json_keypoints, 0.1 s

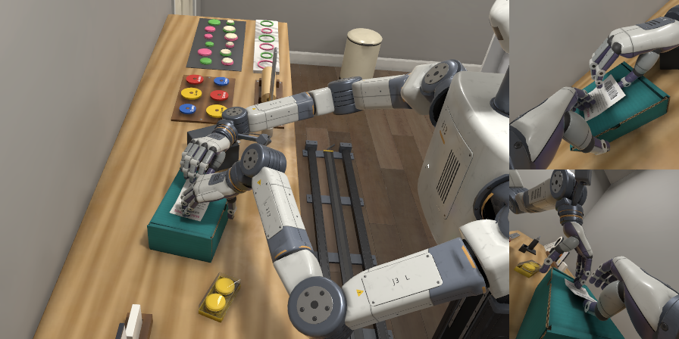R 609 -170 114, 32 72 -61, 25 56 79, 32, tips 14 19 123, 21 66 125, 4 66 125, -13 66 121, -27 69 110. L 575 -97 92, 4 -10 -99, -98 20 -6, 79, tips 15 0 124, 21 -94 125, 4 -94 125, -13 -94 122, -28 -95 107. Camera 510 754 893, -3 -78 -62, -100 -2 7
{"right": {"points": [570.5, -256.4, 187.5, 602.3, -184.2, 93.3, 615.3, -155.0, 134.7], "thumb": [14.4, 19.1, 123.4], "index": [20.7, 66.5, 125.3], "middle": [4.4, 66.3, 124.7], "ring": [-12.8, 66.3, 121.2], "little": [-27.2, 68.6, 109.6]}, "left": {"points": [570.1, -85.6, 211.2, 526.8, -87.5, 88.9, 623.5, -107.1, 94.9], "thumb": [15.1, 0.1, 124.3], "index": [21.2, -93.8, 125.3], "middle": [3.8, -93.7, 125.3], "ring": [-12.6, -94.3, 121.7], "little": [-27.8, -95.1, 107.0]}}

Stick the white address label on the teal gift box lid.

{"right": {"points": [570.7, -260.1, 188.5, 602.5, -187.7, 94.7, 615.4, -159.0, 135.2], "thumb": [16.4, 20.6, 124.5], "index": [20.6, 66.4, 125.8], "middle": [4.4, 66.4, 124.7], "ring": [-12.4, 66.2, 121.5], "little": [-27.8, 68.3, 109.6]}, "left": {"points": [572.9, -85.5, 204.0, 526.3, -87.0, 82.8, 623.6, -106.7, 86.3], "thumb": [15.2, 0.0, 124.4], "index": [21.1, -94.0, 125.3], "middle": [3.9, -93.8, 126.4], "ring": [-12.6, -94.5, 121.7], "little": [-27.2, -95.2, 106.8]}}
